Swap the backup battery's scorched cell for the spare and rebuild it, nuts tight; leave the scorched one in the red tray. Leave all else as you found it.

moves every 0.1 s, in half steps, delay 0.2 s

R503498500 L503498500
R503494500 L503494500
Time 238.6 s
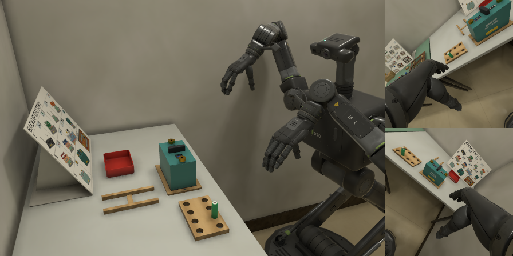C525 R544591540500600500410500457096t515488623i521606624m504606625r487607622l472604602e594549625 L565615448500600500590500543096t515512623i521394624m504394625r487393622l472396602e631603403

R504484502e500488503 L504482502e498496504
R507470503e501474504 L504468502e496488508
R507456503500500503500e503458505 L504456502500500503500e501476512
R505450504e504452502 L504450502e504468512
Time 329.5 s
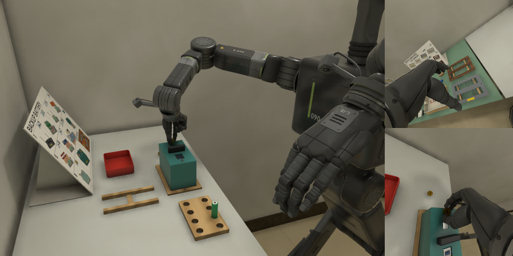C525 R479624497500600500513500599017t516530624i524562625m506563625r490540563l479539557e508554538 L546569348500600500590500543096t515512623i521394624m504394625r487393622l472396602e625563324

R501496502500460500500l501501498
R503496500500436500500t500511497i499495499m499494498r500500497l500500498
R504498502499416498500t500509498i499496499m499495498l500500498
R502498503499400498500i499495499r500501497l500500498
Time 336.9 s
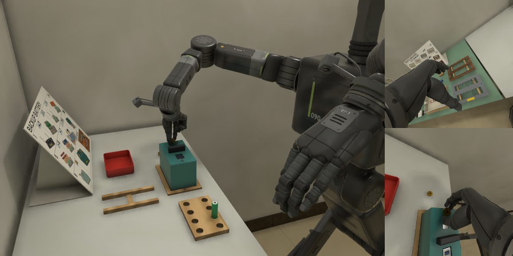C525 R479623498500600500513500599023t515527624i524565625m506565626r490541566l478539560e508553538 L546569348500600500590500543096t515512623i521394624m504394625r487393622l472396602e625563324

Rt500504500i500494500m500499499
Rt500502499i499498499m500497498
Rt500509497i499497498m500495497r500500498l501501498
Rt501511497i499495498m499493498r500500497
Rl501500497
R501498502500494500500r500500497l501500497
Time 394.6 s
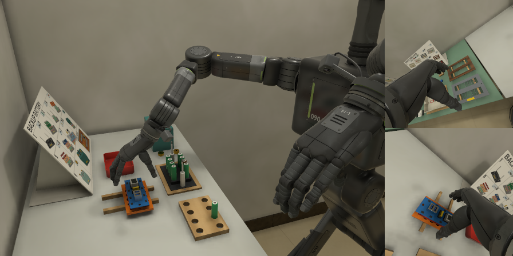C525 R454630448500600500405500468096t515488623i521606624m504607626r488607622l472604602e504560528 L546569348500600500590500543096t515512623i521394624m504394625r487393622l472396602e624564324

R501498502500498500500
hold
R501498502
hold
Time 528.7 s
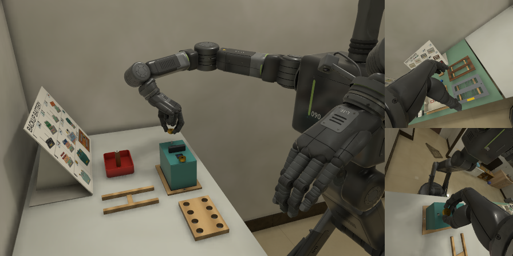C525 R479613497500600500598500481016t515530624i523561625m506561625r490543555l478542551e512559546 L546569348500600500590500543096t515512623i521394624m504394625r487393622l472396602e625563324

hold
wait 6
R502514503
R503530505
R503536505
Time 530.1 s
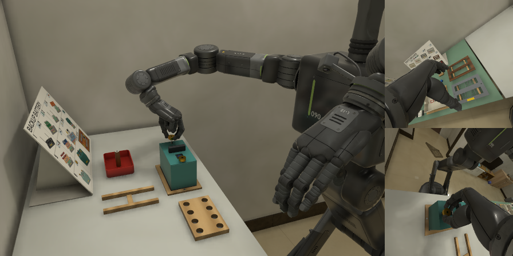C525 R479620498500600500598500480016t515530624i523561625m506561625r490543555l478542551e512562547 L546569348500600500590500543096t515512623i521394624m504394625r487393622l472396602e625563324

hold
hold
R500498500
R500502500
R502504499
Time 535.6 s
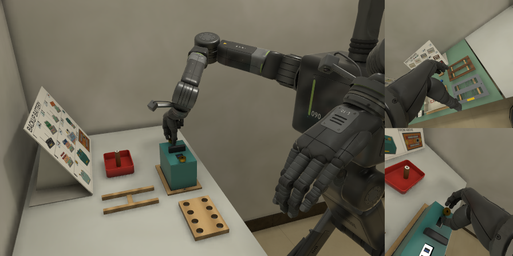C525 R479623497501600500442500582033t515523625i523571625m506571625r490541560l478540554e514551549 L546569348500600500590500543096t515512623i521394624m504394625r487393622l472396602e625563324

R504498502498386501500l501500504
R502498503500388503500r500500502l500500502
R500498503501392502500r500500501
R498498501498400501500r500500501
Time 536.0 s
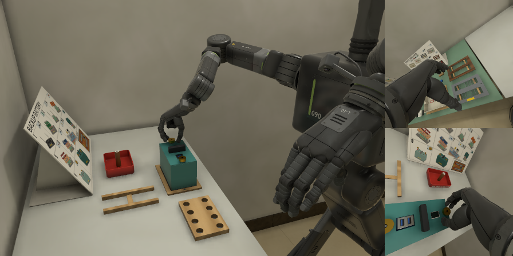C525 R480622497501600500401501514033t515523625i524570626m506570625r490540565l479539559e529557568 L546569348500600500590500543096t515512623i521394624m504394625r487393622l472396602e625563324

R498498501497406500500
R500498500497412500500
R500498500500416500500
R498498501500420500500
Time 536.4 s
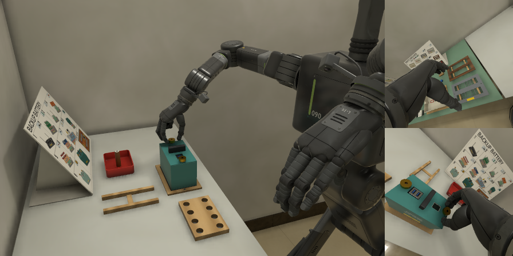C525 R480622498500600501414501449033t515523625i524570626m506570625r490540566l478539559e541563577 L546569348500600500590500543096t515512623i521394624m504394625r487393622l472396602e625563324

R498498501497420500500
R498498501497420500500
R498498501500418500500
R499498498500416500500
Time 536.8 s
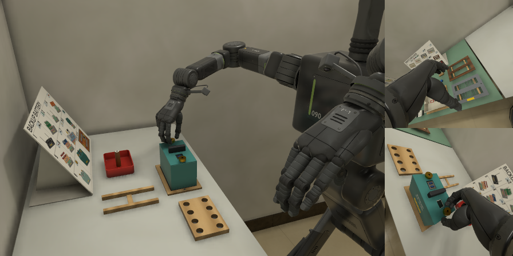C525 R480622498500600500455500411033t515523625i524570626m506570625r490540566l478539559e541563576 L546569348500600500590500543096t515512623i521394624m504394625r487393622l472396602e625563324

R500498497500408500500
R500498497498396501500
R500498497500388500500e423482432
R500498497500386500500
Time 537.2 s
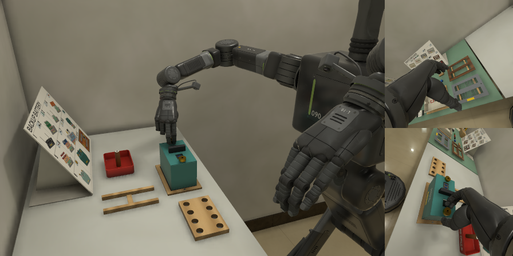C525 R480622498499600500518500402033t515523625i524570626m506570625r490540566l478539559e530560569 L546569348500600500590500543096t515512623i521394624m504394625r487393622l472396602e625563324

R502498499500386500500e427482417
R502500499502386499500
R502500499502400499500
R503500500502420499500
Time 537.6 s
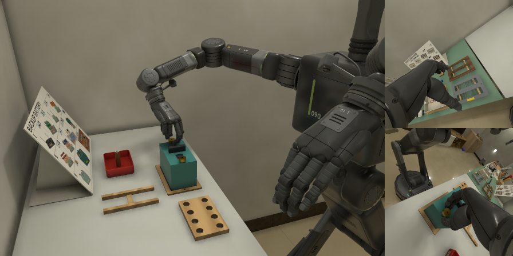C525 R479622498500600499584500445033t515523625i524570626m506570625r490540566l478539559e516557553 L546569348500600500590500543096t515512623i521394624m504394625r487393622l472396602e625563324

R502500503503452500500
hold
R501498502501496502500
hold
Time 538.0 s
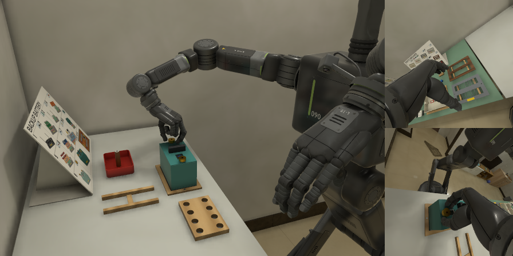C525 R480623498500600500598500480033t515523625i524570626m506570625r490540566l478539559e511557545 L546569348500600500590500543096t515512623i521394624m504394625r487393622l472396602e625563324

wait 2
Rt500506500i500494500m500495500
hold
Rt500506500i500494500m500495500
Rt500505500i500494500m500495500
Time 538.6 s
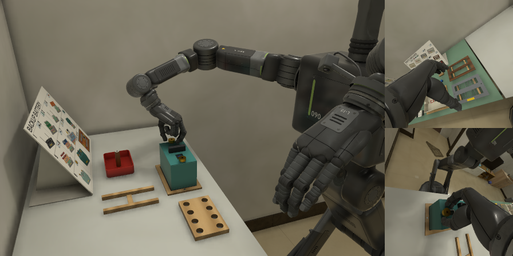C525 R479623497500600500598500481027t515525625i524567626m506568625r490540566l478539559e511557545 L546569348500600500590500543096t515512623i521394624m504394625r487393622l472396602e625563324

Rt500500499i500494500m500495500
Ri500498500m500495500
Rt500505499i499497499m500499499
Rt501512498i499495498m500497498r500500498l501500499
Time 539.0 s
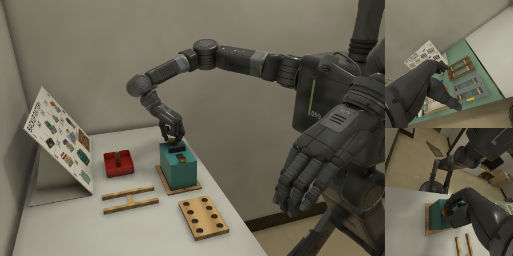C525 R480623497500600500598500481020t515527624i524562626m506562626r490540566l478539559e511557545 L546569348500600500590500543096t515512623i521394624m504394625r487393622l472396602e625563324

Rt501517496i499492497m499495497r500500497l501500497
Rm499494497
R503498500500508500500r500500497l501500497
R503498500500524500500t502515496i498492498r500500497e505498511
R503498500500544500500m500494498l500500498
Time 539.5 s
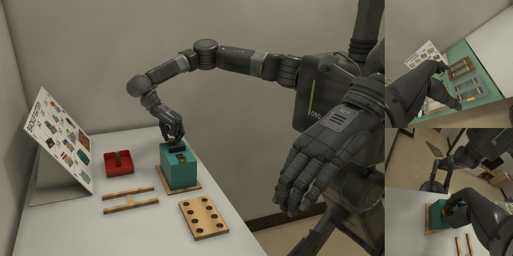C525 R479623498500600500598500480016t515530624i524561625m506562625r490540563l479539557e511557546 L546569348500600500590500543096t515512623i521394624m504394625r487393622l472396602e625563324

R503498500500568500500r500500497l500500498
R504498502500588500500t502516495i498491497l500500498e545506564
R504498502498604501500m500493497r500501497l500501498
R504498502498614501500l500501498
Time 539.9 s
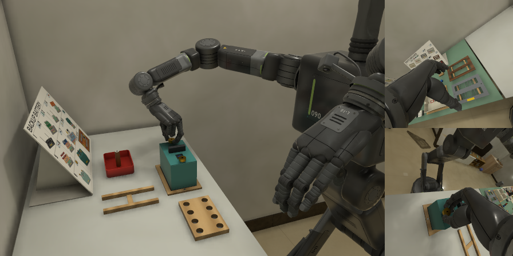C525 R479623498500600501584500446016t515530624i524561626m506562625r490540560l479540554e517558554 L546569348500600500590500543096t515512623i521394624m504394625r487393622l472396602e625563324

R504498502498616501500e579512579
R503498500500614500500t503516495r499501499l500501499
R504498499500604500500
R503500500498596501500
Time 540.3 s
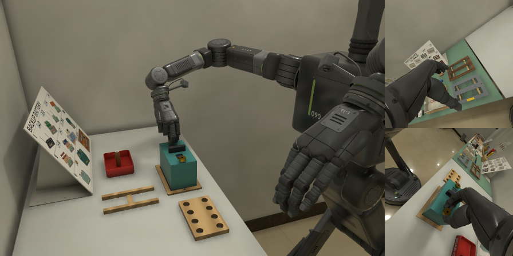C525 R480623498500600501521501402016t514531624i524561626m506562625r490541557l479541552e531560569 L546569348500600500590500543096t515512623i521394624m504394625r487393622l472396602e625563324

R503500500500588503500t504515496r500501499l500501499
R504498499501582502500
R504498499500578500500
R503500500500578500500
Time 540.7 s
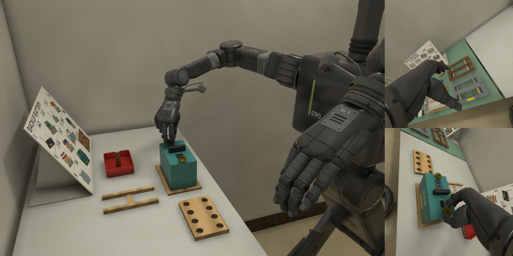C525 R480623498500600500455500411016t514531624i524561626m506562625r490542556l478542551e541563577 L546569348500600500590500543096t515512623i521394624m504394625r487393622l472396602e625563324

R504500499501580502500
R504500499503584500500
R503498500503590500500i498489497r500501500
R503498500503596500500
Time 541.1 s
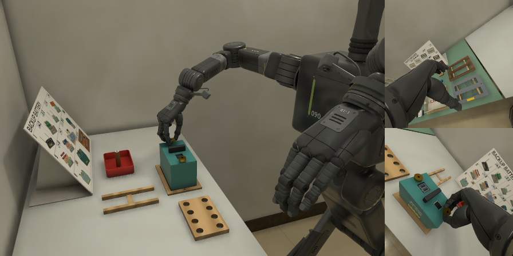C525 R480623497500600500415500447016t514532624i524562626m506563625r490542556l478542551e541564577 L546569348500600500590500543096t515512623i521394624m504394625r487393622l472396602e625563324

R502500499501602502500
R502500499503610500500e412472427
R503500500502616499500
R503498500503618498500e413470400
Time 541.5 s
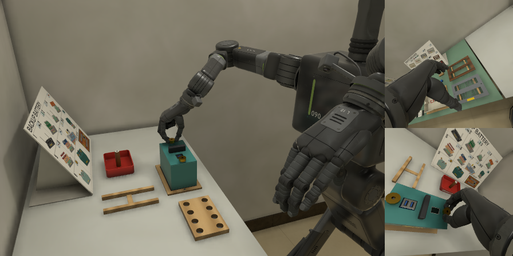C525 R480623497500600499401500513016t515532624i524562626m506563625r490543556l478542551e528560567 L546569348500600500590500543096t515512623i521394624m504394625r487393622l472396602e625563324

R503500500504618499500
R503498500504618499500e440486410
R503498500503610498500e456488426
R503498500502596499500e468482437
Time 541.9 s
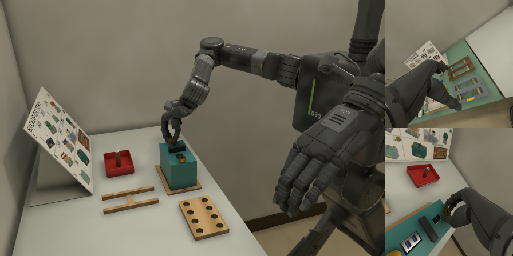C525 R479623497499600499443501582016t516531624i524562626m506562625r490543556l478542551e513556548 L546569348500600500590500543096t515512623i521394624m504394625r487393622l472396602e625563324

R503498500502576499500e480476453
R503498500502558499500e486474463
R503498500500534500500
R503498500500514500500
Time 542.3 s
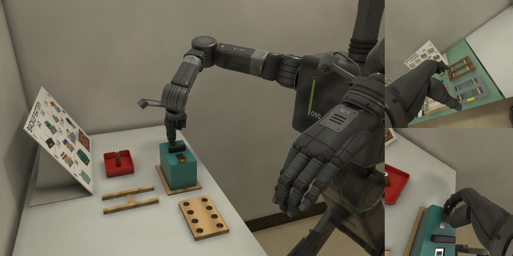C525 R479623497500600500503500600016t516531624i524562626m506562625r490543556l478542551e508552538 L546569348500600500590500543096t515512623i521394624m504394625r487393622l472396602e625563324

hold
hold
Rt500514496i498489496m500494498
Rt500507498i499495498m500497499
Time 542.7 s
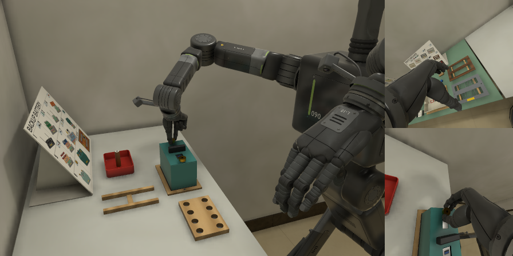C525 R479623497500600500514500599016t516531625i524562626m506562625r490543556l478542551e508551537 L546569348500600500590500543096t515512623i521394624m504394625r487393622l472396602e625563324

R503498500500496500500t500499500i500501500m500500499
R503498500500488500500m500501500
R503498500500480500500t500499500i500502500m500502500
R503496500500460500500t500498500m500502500
R503496500500440500500t500497500i499503500m500503500
R502496503500414500500t499493500i499508500m500508500r500500503l500499501e522488538
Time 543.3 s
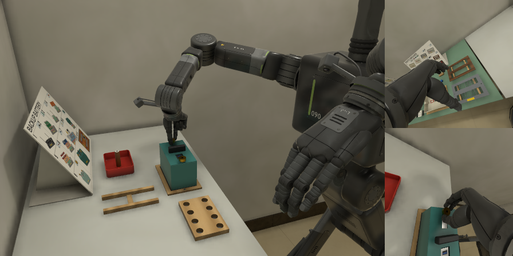C525 R480623497500600500504500600020t516529625i525564626m506564625r490543556l478542551e509551539 L546569348500600500590500543096t515512623i521394624m504394625r487393622l472396602e625563324

R502498503498398501500t499495500i499506499r500499504l501497503
R503498500498390501500m500503500r500498507l500499504
R503498500500386500500i500500499l500499503
R501498502500384500500r500500503
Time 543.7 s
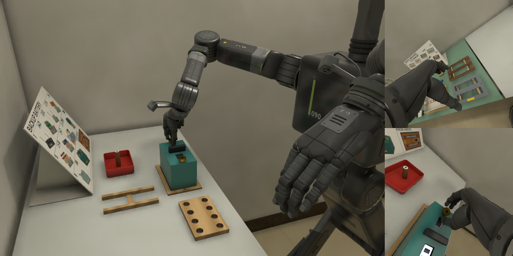C525 R480623497500600500444500583033t516523625i524571626m506571625r490542559l478540553e515550550 L546569348500600500590500543096t515512623i521394624m504394625r487393622l472396602e625563324

R502498503500386500500r500500502l501498503
R502498503498390501500r500500502
R501498502498392501500l501499503
R500496500498400501500r500499501
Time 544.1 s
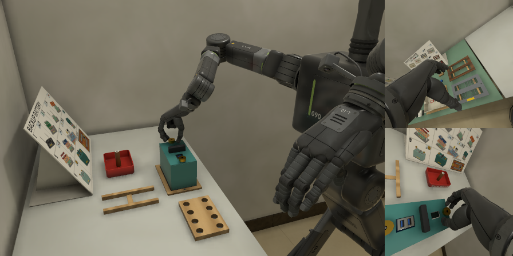C525 R480623497501600501401501517033t516523625i524571625m506570625r490541564l478539556e530558569 L546569348500600500590500543096t515512623i521394624m504394625r487393622l472396602e625563324

R498498501498410501500r500499501
R498498501497414500500l500501501
R498498501497418500500
R497498500497420500500
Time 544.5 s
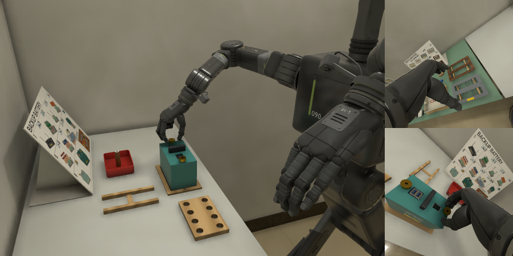C525 R480623498500600501413501450033t516523625i524571625m506570625r490540566l479538558e542564577 L546569348500600500590500543096t515512623i521394624m504394625r487393622l472396602e625563324

R497498500500422500500
R497498500500420500500
R500498500500418500500
R499498498498412501500
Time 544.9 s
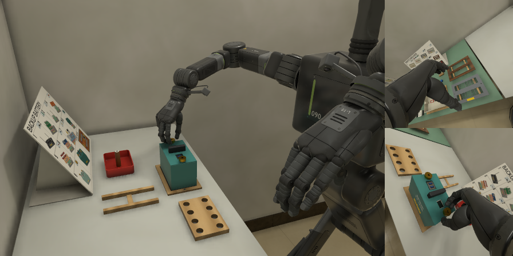C525 R480623498500600501453501412033t516523625i524571625m506570625r490540566l479539559e540563576 L546569348500600500590500543096t515512623i521394624m504394625r487393622l472396602e625563324

R502498499500398500500
R500498497499388498500
R500498497499384498500
R500500497500386500500
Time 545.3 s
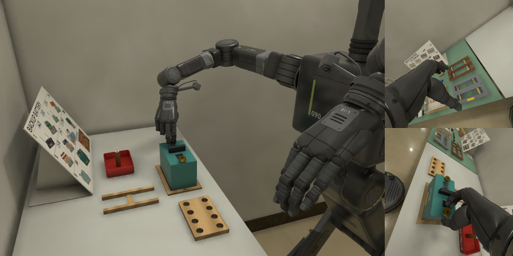C525 R480623498500600501518501402033t516523625i524571625m506570625r490540566l479539559e528560567 L546569348500600500590500543096t515512623i521394624m504394625r487393622l472396602e625563324

R502500499500384500500
R503500500502392499500e442492421
R503500500503410500500
R503498500503434500500
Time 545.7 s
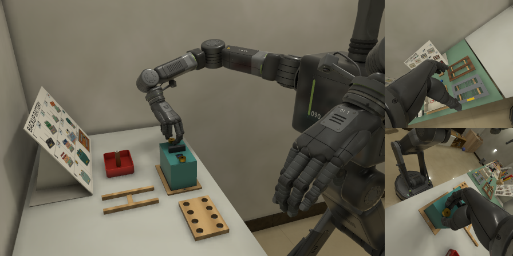C525 R480623497500600499584499445033t516523625i524571625m506570625r490540566l479539559e515559551 L546569348500600500590500543096t515512623i521394624m504394625r487393622l472396602e625563324

R501500502503466500500
R501498502
R502498503500500500500
hold
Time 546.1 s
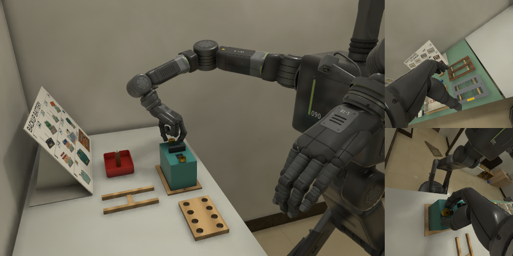C525 R480623497500600500598500481033t516523625i524571625m506570625r490540566l479539559e511558545 L546569348500600500590500543096t515512623i521394624m504394625r487393622l472396602e625563324

hold
R502498499
hold
hold
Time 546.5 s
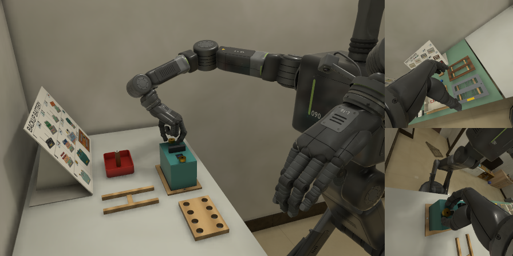C525 R480623498500600500598500480033t516523625i524571625m506570625r490540566l479539559e511558545 L546569348500600500590500543096t515512623i521394624m504394625r487393622l472396602e625563324

hold
hold
hold
R504498502
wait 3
Rt499506499i500496500m501495500
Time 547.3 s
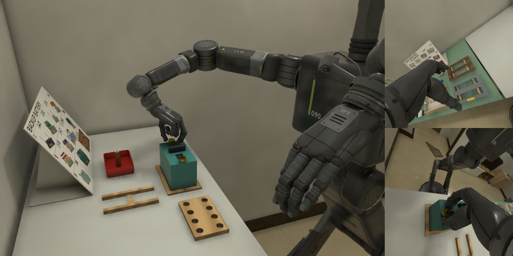C525 R480623498500600500598500480033t516523625i524571625m506570625r490540566l479539559e511558546 L546569348500600500590500543096t515512623i521394624m504394625r487393622l472396602e625563324

hold
Rt500505500i500496500m500495500
Rt500499500i500496500m500495500
Ri500496500m500495500
R503498500i500496500m500495500
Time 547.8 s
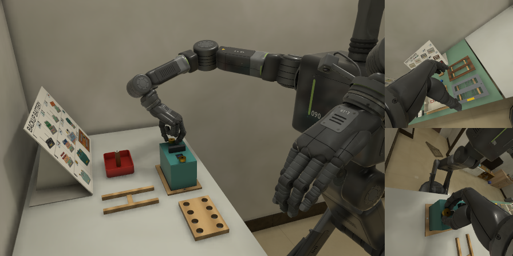C525 R480623498500600500598500480023t515527624i524566625m506564625r490540566l479539559e511558546 L546569348500600500590500543096t515512623i521394624m504394625r487393622l472396602e625563324

Ri500496500m500498500
Ri500496500m500501500
Ri500496500
Ri500496500
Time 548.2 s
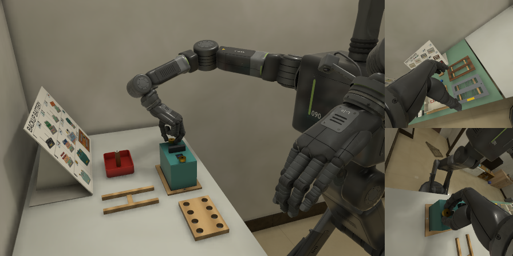C525 R480623498500600500598500480021t515525624i524561625m507562626r490540566l479539559e511558546 L546569348500600500590500543096t515512623i521394624m504394625r487393622l472396602e625563324

Rt501505499i500499499m500496499
Rt501509498i499497498m499494498r500500497l500500498
R500498500500508500500t501507499i499498499m500496499l501500497
R501498502501522502500t501508498i499497499m500496498r500500497
R501498502501544502500t501509498i499496499m500495498r500500497l501501498e517498527
R501498502498568501500i499495498r500500497l500500498
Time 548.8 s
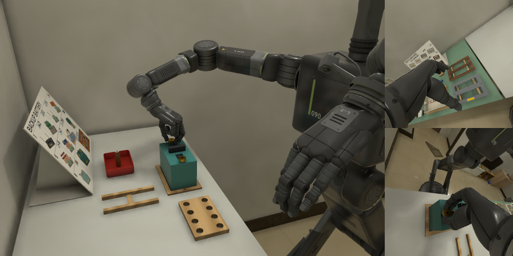C525 R480623498500600500597500477018t515527624i524560625m506561625r490540563l479539557e512558547 L546569348500600500590500543096t515512623i521394624m504394625r487393622l472396602e625563324

R501498502498588501500t501510498i499494498m499494498r500500497l500500498
R502498503498606501500t501512497i499493498m499493497r500500497l500500498e560506575
R502498503500614500500t502513497m500492497l500501498
R502498503500618500500r500501498l500501498
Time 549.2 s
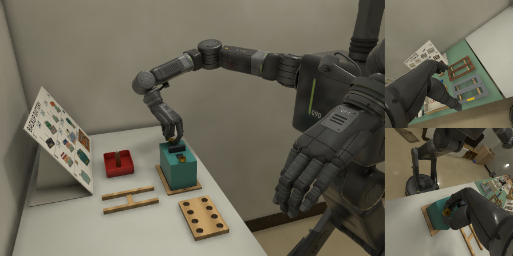C525 R480623498500600500574501432017t514528624i524560625m506561625r490540560l479540554e520559558 L546569348500600500590500543096t515512623i521394624m504394625r487393622l472396602e625563324

R502498503498614501500r500501498l500501498
R502498503498604501500
R503500505498594501500
R505500504500588500500i498492497m499490496r499501499l500501499
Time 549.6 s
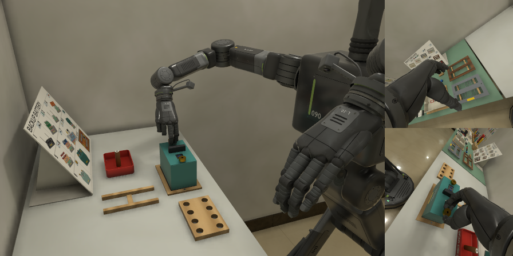C525 R480623498500600500503500400017t514529624i524560625m507562626r490541557l478541552e534562572 L546569348500600500590500543096t515512623i521394624m504394625r487393622l472396602e625563324

R505500504500582500500
R505500504500580500500
R505500504501578502500t503510497r500502499
R505500504501580502500
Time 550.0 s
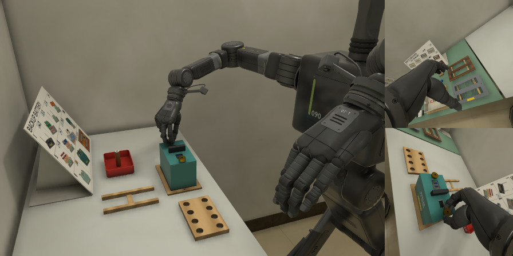C525 R480623498500600500445500416016t514530624i524560625m506562626r490541556l478542551e542564577 L546569348500600500590500543096t515512623i521394624m504394625r487393622l472396602e625563324

R504500502500580500500
R504500502500586500500
R504500502502592499500e448482468 Le499500498
R504500502502602499500t500511497m500491496
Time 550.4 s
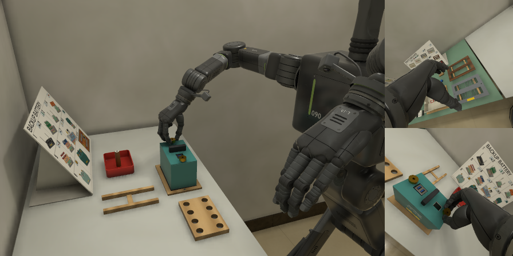C525 R480623498500600499409500458016t516530624i524560625m506561625r490543556l478542551e540563576 L546569348500600500590500543096t515512623i521394624m504394625r487393622l472396602e625563324

R503500500502610499500e412468430 Le499500498
R503502500503616500500
R506500501503620500500
R506500501502618499500e425486406
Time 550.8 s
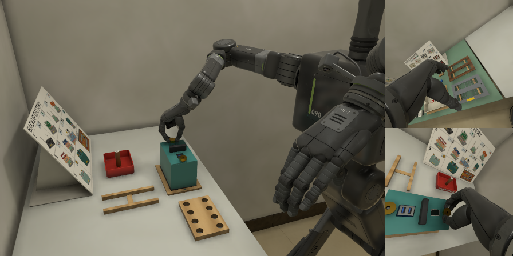C525 R480623498500600499404500529016t515529624i524560625m506561625r490543556l478542551e524558563 L546569348500600500590500543096t515512623i521394624m504394625r487393622l472396602e625563324

R506500501502618499500
R507500500503612498500e452494424
R509498499502600496500e465484436
R506498498500582497500e476476448
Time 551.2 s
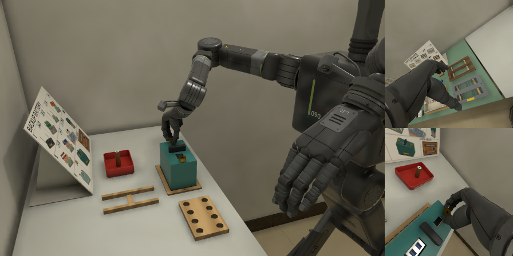C525 R479623498499600499457500590016t516529624i524560625m506561625r490543556l478542551e512557546 L546569348500600500590500543096t515512623i521394624m504394625r487393622l472396602e625563324

R506498498502562499500e484474460
R506498498502540499500
R507498500502518499500t498512497m500493497
R507498500
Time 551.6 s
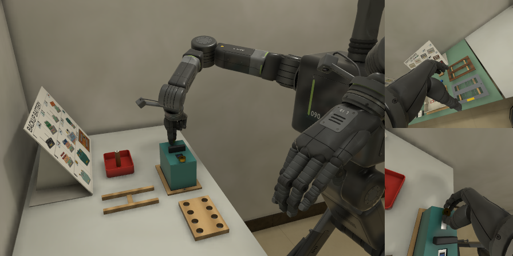C525 R479623498499600500509500600016t516529624i524560625m506560625r490543556l478542551e508552539 L546569348500600500590500543096t515512623i521394624m504394625r487393622l472396602e625563324

hold
R506498498499500498500
R503498500500500500500
hold
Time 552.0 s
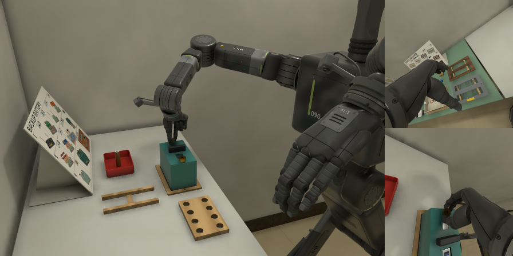C525 R479623498499600500513500599016t516529624i524560625m506560625r490543556l478542551e508552538 L546569348500600500590500543096t515512623i521394624m504394625r487393622l472396602e625563324

hold
Ri499493498
Rt498511496i499494498
Rt499505499i499497499m500497499
R506498498500498497500t500499500i499500500m500501500
R508498497500492497500i500501500
R506498498500484500500t500499500i500502500m500502500
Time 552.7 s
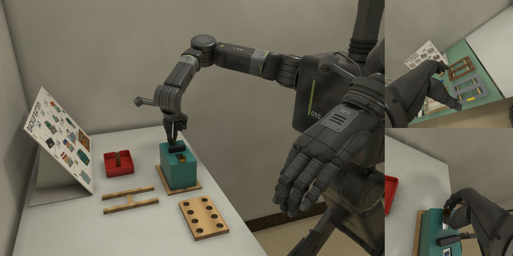C525 R479623498499600500513500599018t515528624i524560625m506561625r490543556l478542551e508552538 L546569348500600500590500543096t515512623i521394624m504394625r487393622l472396602e625563324

R506496501500466500500t500498500m500502500
R506496501500446500500t500496500i500503500m500504500
R503496500500422500500t500495500i499508500m500507500r500498504l500498504
R501496502500402500500t500497500i499509499l500499503e529494553
